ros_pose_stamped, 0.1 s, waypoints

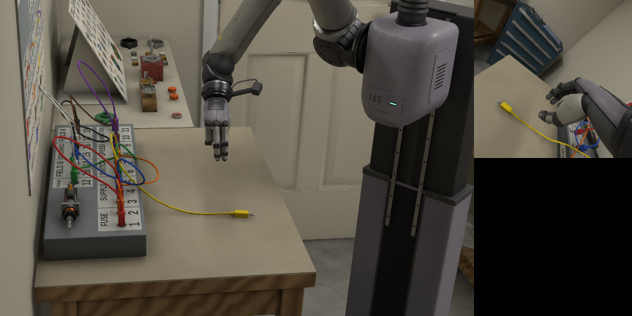R 445 -188 1014, 14 19 -97, 80 56 22, 23, tips 13 21 104, 20 57 106, 5 57 105, -9 34 56. Base. Camera 1588 753 1700, -71 -56 -42, -64 77 5
pose: {position: {x: 0.4448, y: -0.1882, z: 1.0139}, orientation: {x: 0.454, y: 0.883, z: 0.116, w: 0.019}}
gripper: {position: 0.0230}
thumb: {thumb_x: 0.0131, thumb_y: 0.0215, thumb_z: 0.1044}
index: {index_x: 0.0197, index_y: 0.0571, index_z: 0.1056}
middle: {middle_x: 0.0054, middle_y: 0.0571, middle_z: 0.1055}
ring: {ring_x: -0.0086, ring_y: 0.0339, ring_z: 0.0556}
base: {forward: 0.0000, left: 0.0000, turn_left: 0.000}

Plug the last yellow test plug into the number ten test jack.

pose: {position: {x: 0.4374, y: -0.1434, z: 0.9514}, orientation: {x: 0.445, y: 0.887, z: 0.079, w: -0.094}}
gripper: {position: 0.0235}
thumb: {thumb_x: 0.0130, thumb_y: 0.0216, thumb_z: 0.1044}
index: {index_x: 0.0197, index_y: 0.0577, index_z: 0.1052}
middle: {middle_x: 0.0053, middle_y: 0.0576, middle_z: 0.1055}
ring: {ring_x: -0.0086, ring_y: 0.0337, ring_z: 0.0548}
base: {forward: -0.0004, left: 0.0003, turn_left: 0.000}
